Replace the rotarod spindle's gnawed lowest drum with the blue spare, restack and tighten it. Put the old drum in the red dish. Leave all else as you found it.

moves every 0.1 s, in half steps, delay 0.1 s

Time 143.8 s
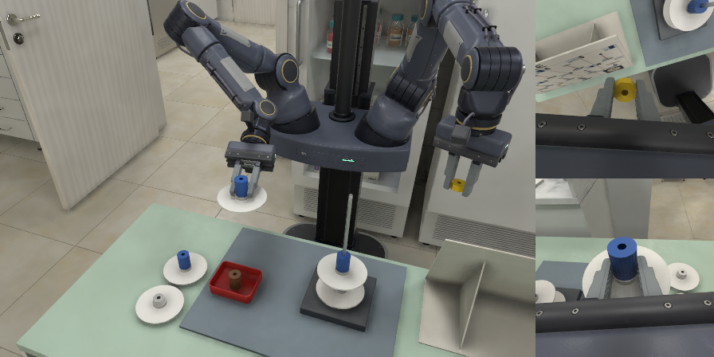C534 R485642441482538409402499519029e446575536 L587621413500600500428500569025e594555491

R589432464499484498500
R588432466499484498500
R590432466500482500500
R590434466498482501500
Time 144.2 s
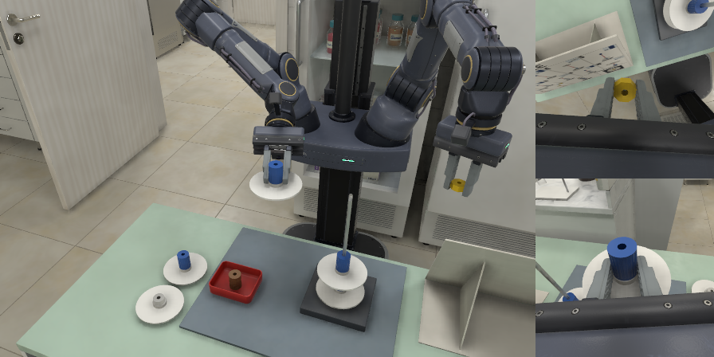C534 R504628433493538408400500507029e456568533 L587621413500600500428500569025e594555491

R586446467498486501500
R584460468500492500500
R583476466500496500500
R580488467
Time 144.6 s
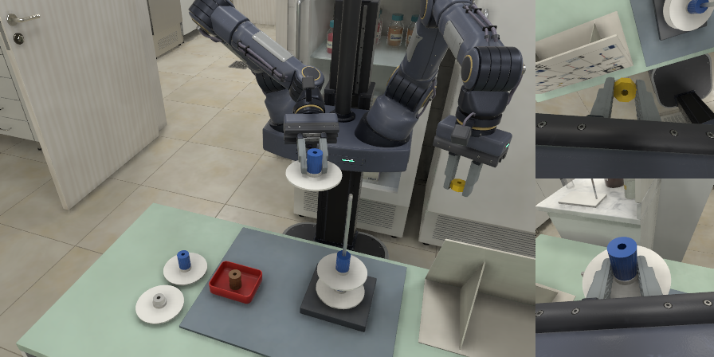C534 R523618425501538407400499499029e465565527 L587621413500600500428500569025e594555491

R573496472
R560500477
R539512485
R519520495
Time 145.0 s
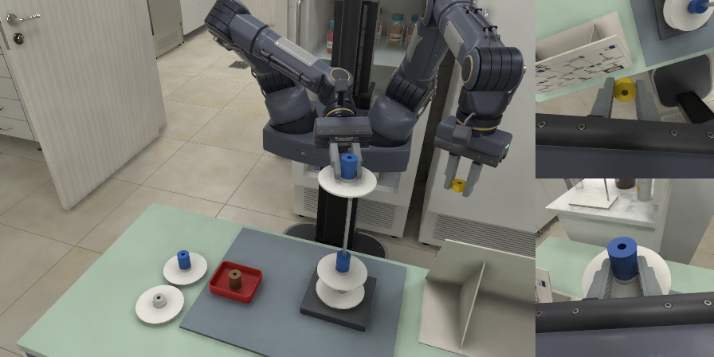C534 R538617419501538407400499498029e475568516 L587621413500600500428500569025e594555491

R506514500
hold
hold
hold
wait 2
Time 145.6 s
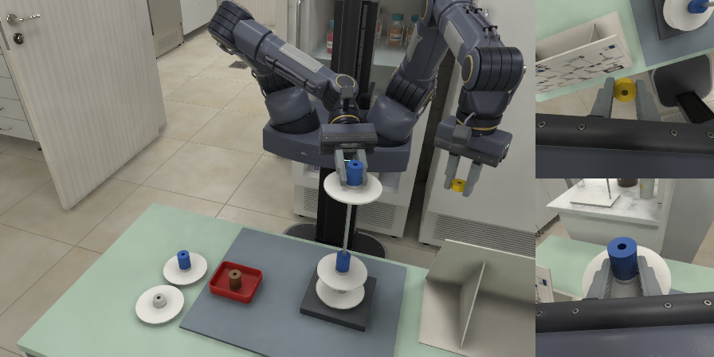C534 R539620418502538407400499498029e477570513 L587621413500600500428500569025e594555491

R497498503
hold
R497498503
hold
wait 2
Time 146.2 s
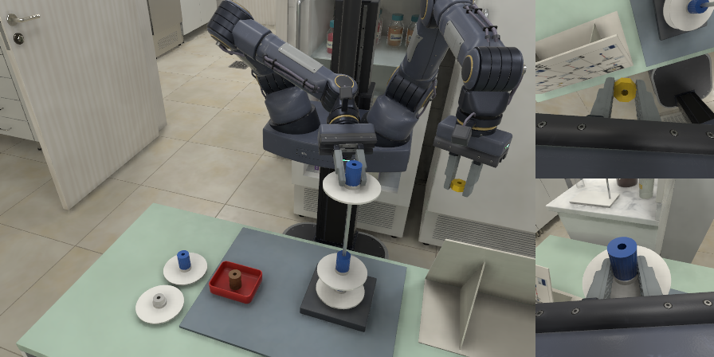C534 R539620418502538407400499498029e477570514 L587621413500600500428500569025e594555491

R501502504
R501506504499500498500
R501510504
R499510503
R499510503
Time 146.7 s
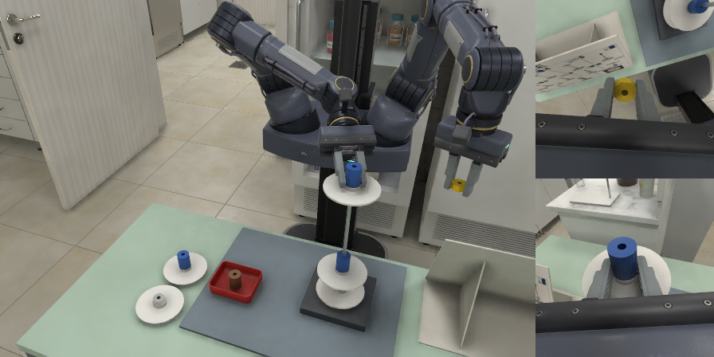C534 R539622419502537407400500498029e477571513 L587621413500600500428500569025e594555491

R499510503
R499510503
R499510503
R500508504
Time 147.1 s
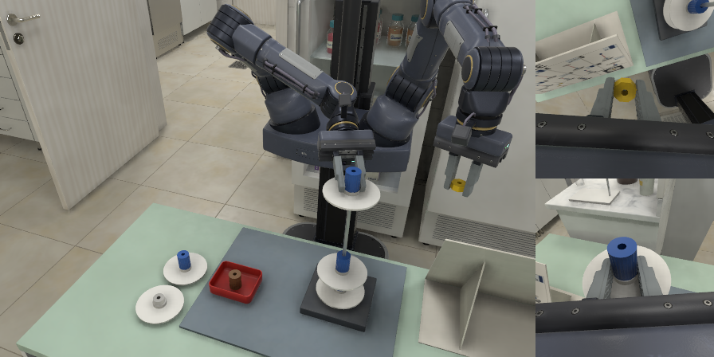C534 R539624418502538407400500498029e477572512 L587621413500600500428500569025e594555491

R501508504
R501510502
R499510503
R499510503
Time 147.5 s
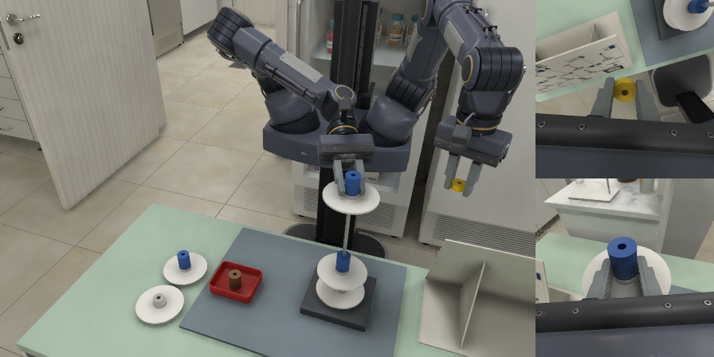C534 R539627419502537407400500498029e477574511 L587621413500600500428500569025e594555491

R499508503
R499508503
R499508503
R499510503
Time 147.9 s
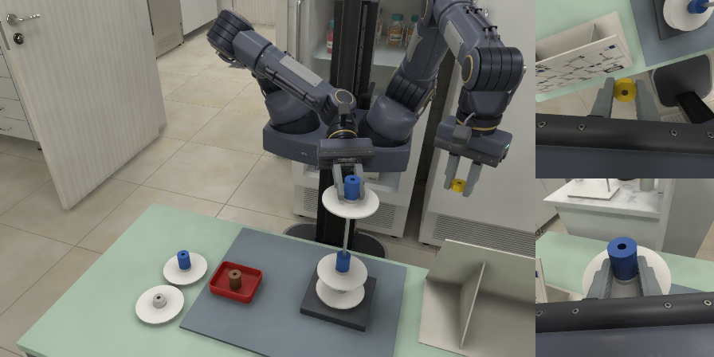C534 R539629419502538407400500498029e477575510 L587621413500600500428500569025e594555491

R499510503
R499510503
R501508502
R501504502
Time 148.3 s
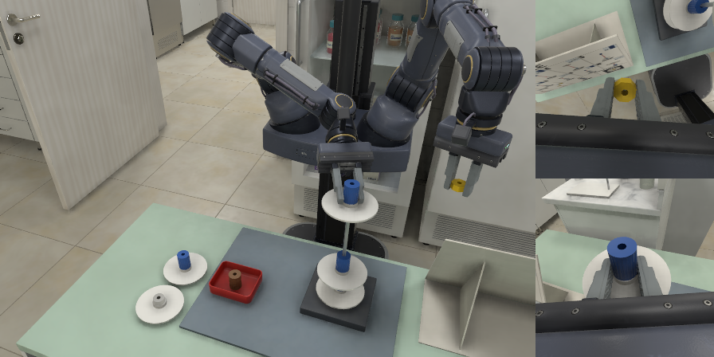C534 R539632419502538407400500498029e477576509 L587621413500600500428500569025e594555491

hold
hold
R499518503
R499542503
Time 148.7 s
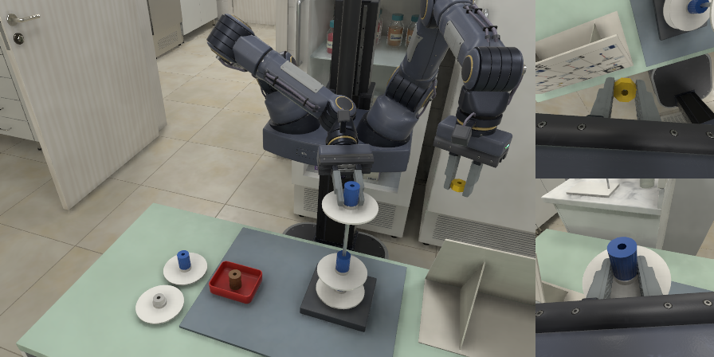C534 R539633418502537407400500498029e477577509 L587621413500600500428500569025e594555491

R499564503
R499580503
R501584504
R501582504
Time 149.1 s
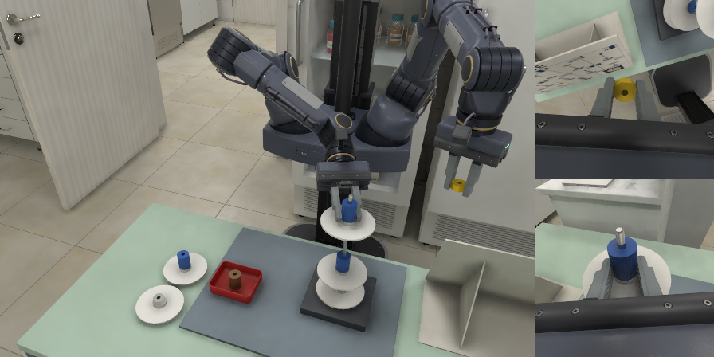C534 R539646418502538407400500498029e477585504 L587621413500600500428500569025e594555491

R499564503
R499544503
R499530503
R499522503
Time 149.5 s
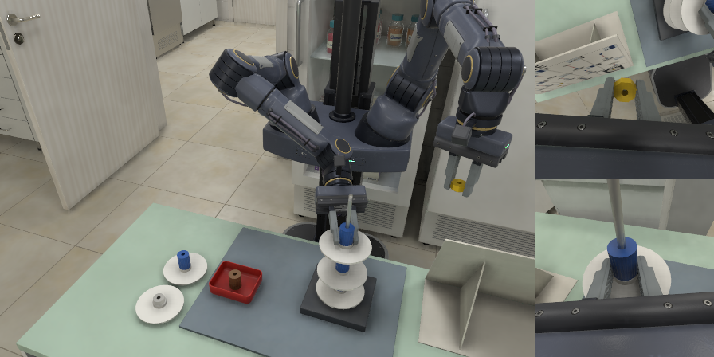C534 R539660418502537407400500498029e478595499 L587621413500600500428500569025e594555491

R499512503
R501508502
hold
R499500503500500500514
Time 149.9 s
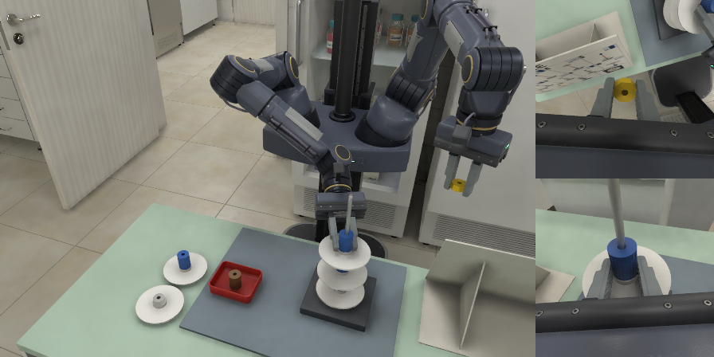C534 R539664418502538407400500498029e478598498 L587621413500600500428500569025e594555491

R499500503
hold
hold
hold
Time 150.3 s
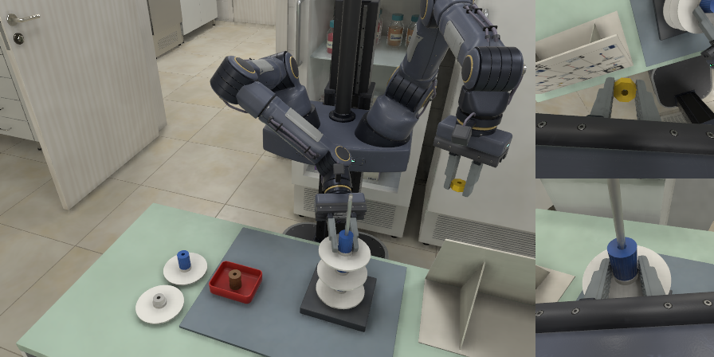C534 R539664418502538407400500498040e478598497 L587621413500600500428500569025e594555491

hold
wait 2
R499494515
R498488529
R499484541
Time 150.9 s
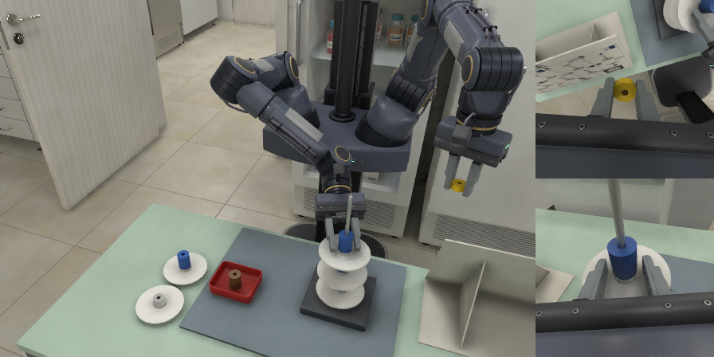C534 R539664419502538407400500498043e478598498 L587621413500600500428500569025e594555491

R494484547
R472488556500504500500
R443498558500508500500
R415512547500512500500
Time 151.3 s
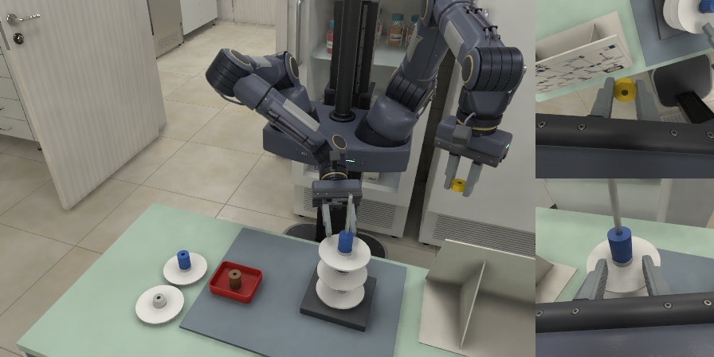C534 R536662429501538407400500499043e474594500 L587621413500600500428500569025e594555491

R399526532500514500500
R390530525498516501500
R388532526500516500500
R392530524500516500500
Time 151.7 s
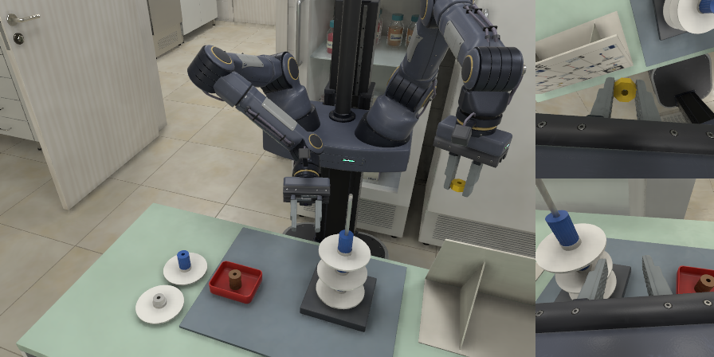C534 R516666437492537408400500509043e462595507 L587621413500600500428500569025e594555491

R392530524500516500500e450508536
R390532525500516500500e452508538
R392530526500514500500e454510541
R392530526500514500500
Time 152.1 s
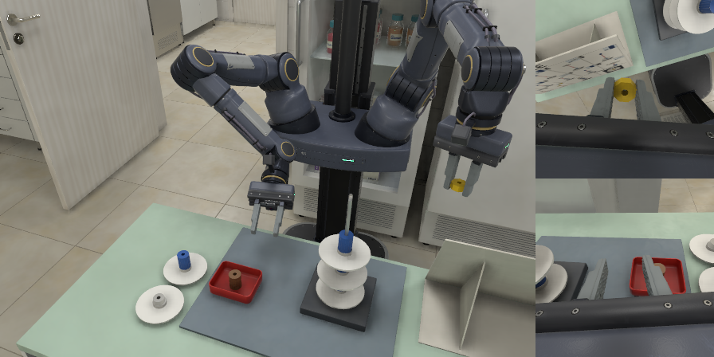C534 R492673442481538409402500521043e450597515 L587621413500600500428500569025e594555491

R392530526501516502500
R392530524501516502500
R390530525500516500500
R394530526500516500500e468514540
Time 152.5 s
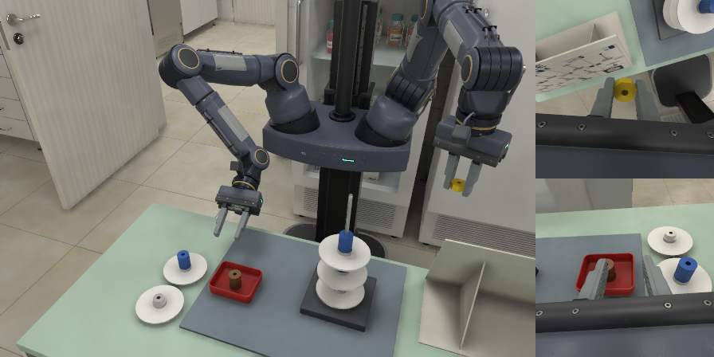C534 R468680447471538412405500531043e441599524 L587621413500600500428500569025e594555491

R404528524498514501500e477512530
R428528515498510501500e482516520
R453524505500506500500
R479514502
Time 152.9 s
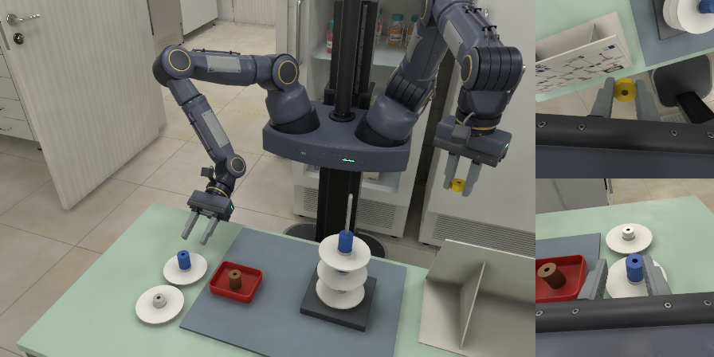C534 R448687451462537415409500540043e435602532 L587621413500600500428500569025e594555491

R494504502
hold
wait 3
R502498499
R504498499
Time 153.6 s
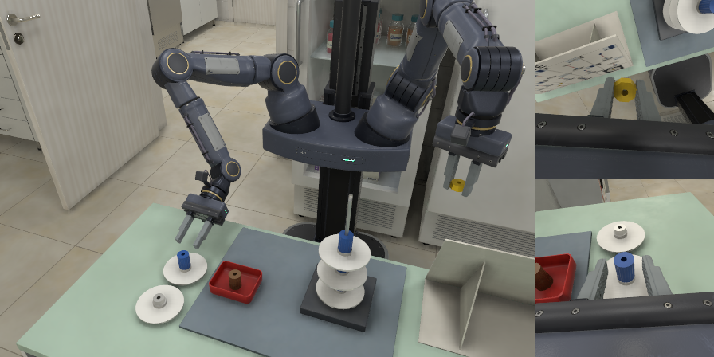C534 R445689451462538416409500541043e434604532 L587621413500600500428500569025e594555491

hold
hold
hold
R497516493
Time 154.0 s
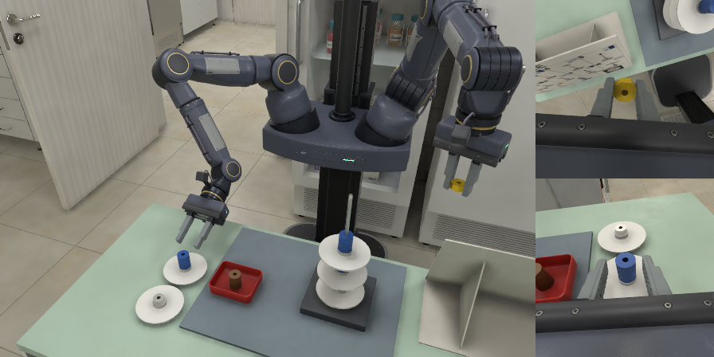C534 R446689451462538416409500541043e434604532 L587621413500600500428500569025e594555491

R493534481
R491546476
R490546474
R493538481
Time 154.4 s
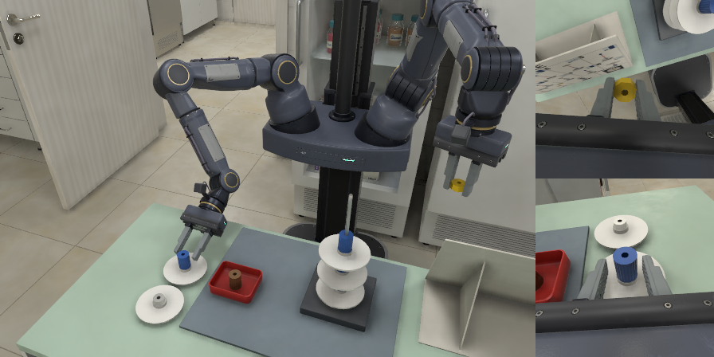C534 R444696446462538416409500541043e434610530 L587621413500600500428500569025e594555491

R496528489
R497514497
R498506501
hold
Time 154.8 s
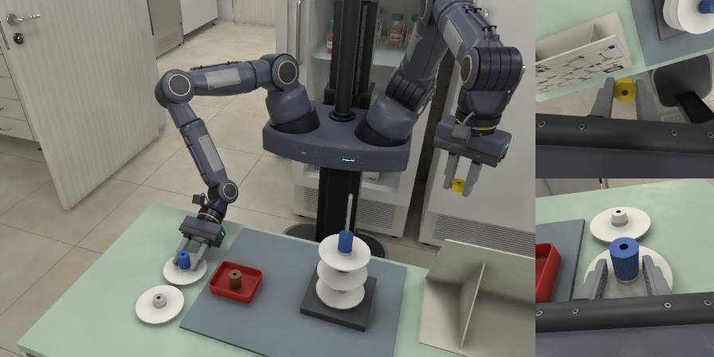C534 R443702444462537416409500541043e435616528 L587621413500600500428500569025e594555491

hold
R501498502500500500460
R503498501500500500460
R503498501500500500460
hold
R500498500
R500498500500500500468
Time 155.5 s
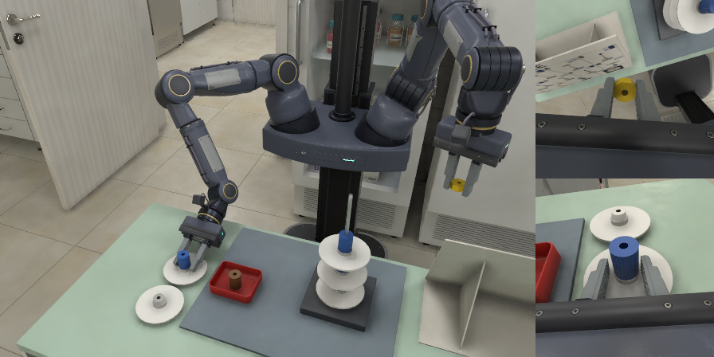C534 R443702444462538416409500541032e435617528 L587621413500600500428500569025e594555491

hold
R501498502
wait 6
R499498503
hold
hold
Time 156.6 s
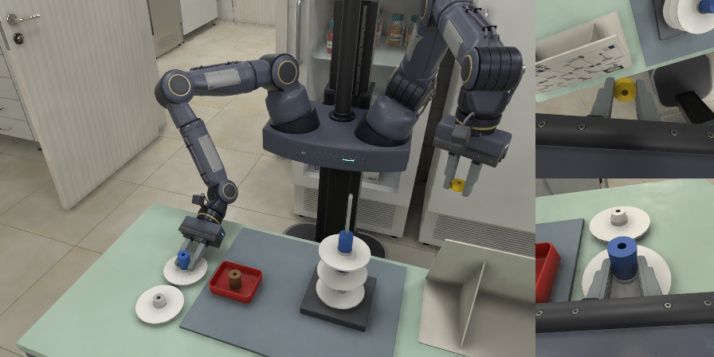C534 R443702444462538416409500541029e435617528 L587621413500600500428500569025e594555491

hold
R503474501
R506448500
R520422497500498500500e510434503
R535410491498496501500e518424497
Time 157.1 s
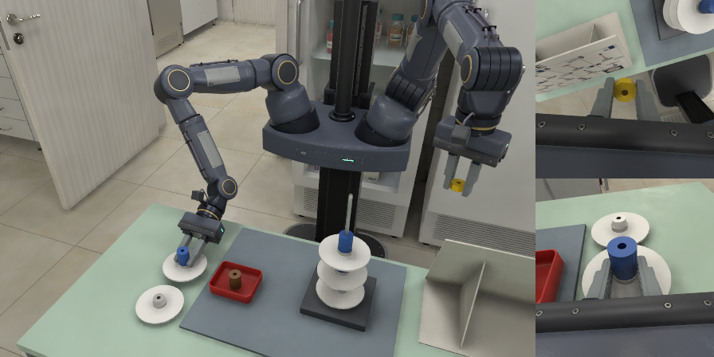C534 R443697444462538416409500541029e435612529 L586621413500600500428500569025e594555491

R554410486498492501500
R570418482500486500500
R576422480500484500500
R576424480500486500500
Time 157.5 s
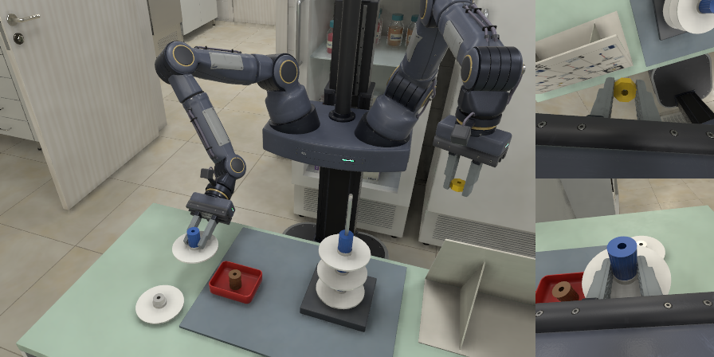C534 R454679441467538413407500536029e439596528 L587621413500600500428500569025e594555491

R578422481500486500500
R578424481500486500500
R576424480498488501500
R580422480498486501500
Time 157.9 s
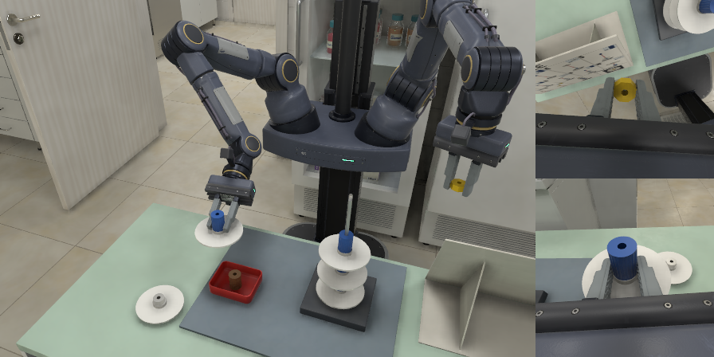C534 R470663437476538411403500526029e446584528 L587621413500600500428500569025e594555491

R578424481500486500500
R578424481500486500500e546446502
R578422481500486500500
R576422481500488500500
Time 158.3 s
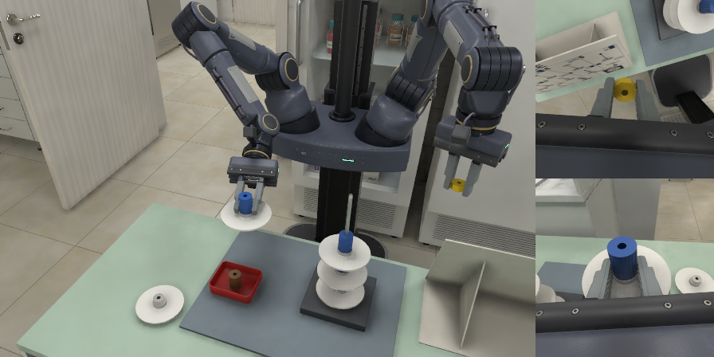C534 R487647432485538409401500516029e455572528 L587621413500600500428500569025e594555491

R576422481500488500500
R578422481498486501500
R578426481498484501500
R581430482499484498500
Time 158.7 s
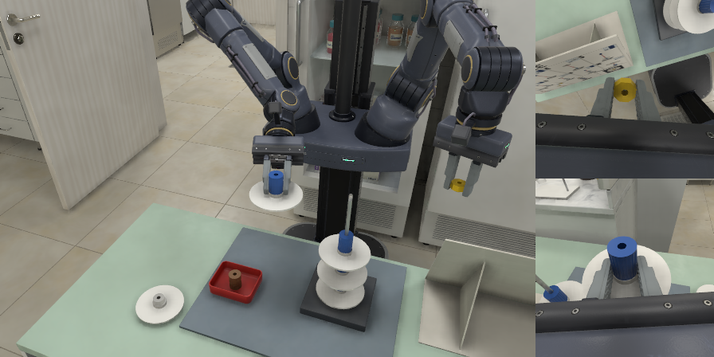C534 R504630428494538408400499506029e464563530 L587621413500600500428500569025e594555491

R579446483500490500500
R578460481
R582476479500498500500
R578488481
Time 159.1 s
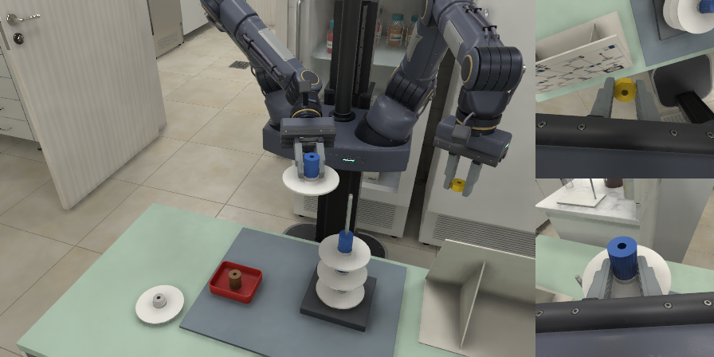C534 R522618423501538407400500498029e473559528 L587621413500600500428500569025e594555491

R569496484
R558502489
R536512493
R516520498
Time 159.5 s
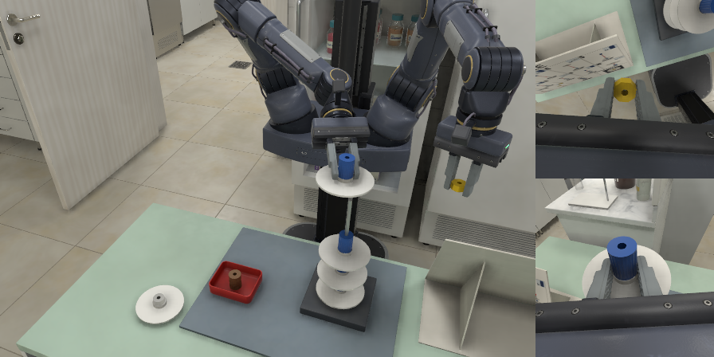C534 R537617419502538407400500498029e482561520 L587621413500600500428500569025e594555491

R504514500
hold
hold
hold
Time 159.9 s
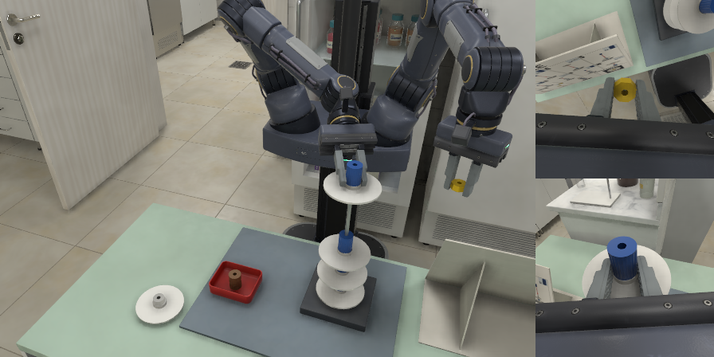C534 R539621418502538407400500498029e484563517 L587621413500600500428500569025e594555491

hold
hold
R497498503
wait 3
R501500504
R501504504
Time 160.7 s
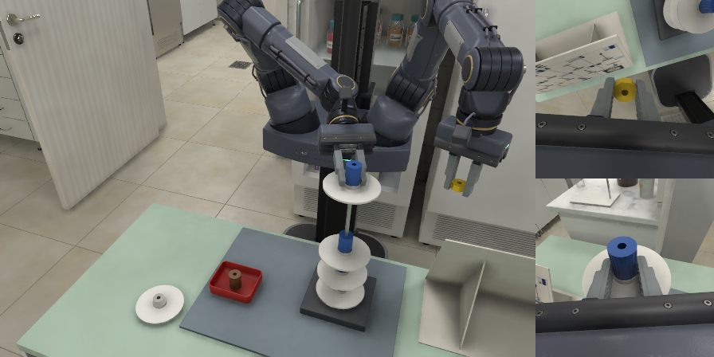C534 R539621418502538407400500498029e484563517 L587621413500600500428500569025e594555491

R501508504
R499510503
R499510503
R499510503
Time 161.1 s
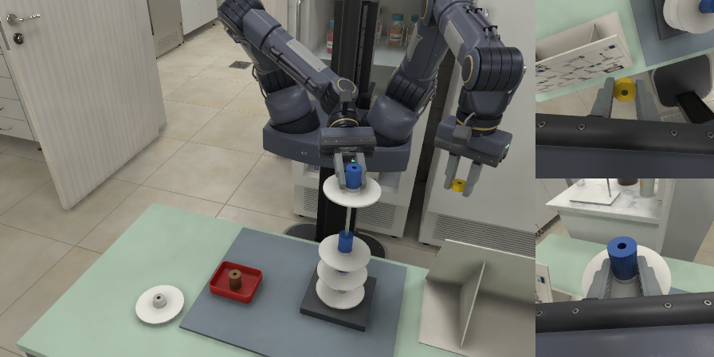C534 R539623419502538407400500498029e484564516 L587621413500600500428500569025e594555491

R499508503
R499508503
R499510503
R499510503
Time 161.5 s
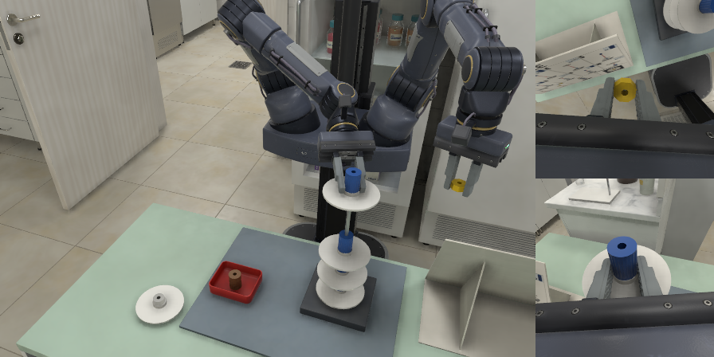C534 R539625419502538407400500498029e484565515 L587621413500600500428500569025e594555491

R499508503
R501508502
R501508502
R499508503
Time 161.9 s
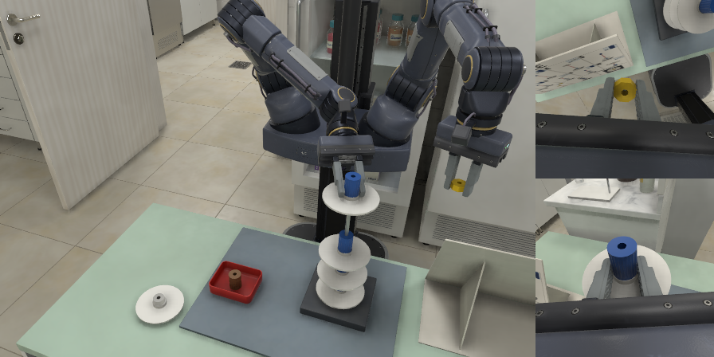C534 R539628418502538407400500498029e484566514 L587621413500600500428500569025e594555491

R500510504
R500510504
R499508503
R499508503
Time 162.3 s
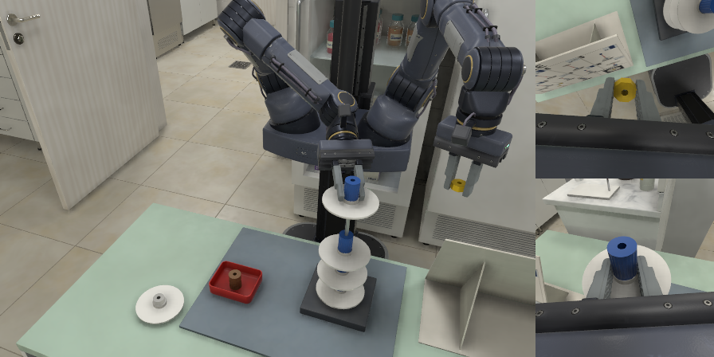C534 R539630419502538407400500498029e484568513 L587621413500600500428500569025e594555491

R499508503
R499510503
R499508503
hold
